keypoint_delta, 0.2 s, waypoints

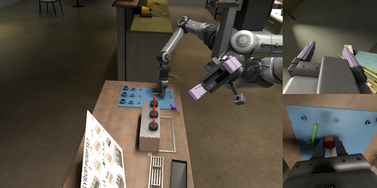R 186 928 1510, 0 100 0, 19 0 -98, 35. L 168 258 476, -52 -22 -82, -58 80 16, 94. Base. Camera 1748, 2 53 85, 100 -3 0

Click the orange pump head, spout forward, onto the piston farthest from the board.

R499475495503501489499501511 B500500500
